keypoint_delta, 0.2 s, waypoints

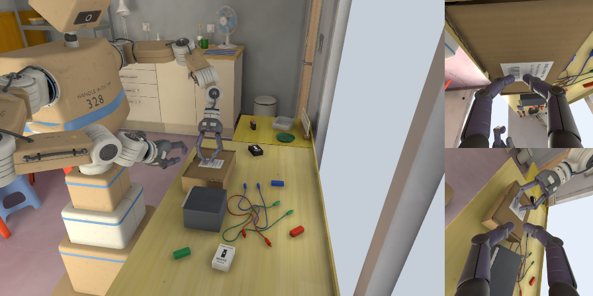R -134 460 798, 43 51 74, 66 -74 13, 14, tips 0 -16 146, 0 15 147. L -54 547 932, -9 87 -49, 97 -4 -23, 13, tips 0 15 146, 0 -15 147. Base. Camera 633, 0 48 88, 100 0 0

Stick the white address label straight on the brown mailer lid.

R500499500503498501497504500i500500500 L502490509505499498496499500t500501500i500501500
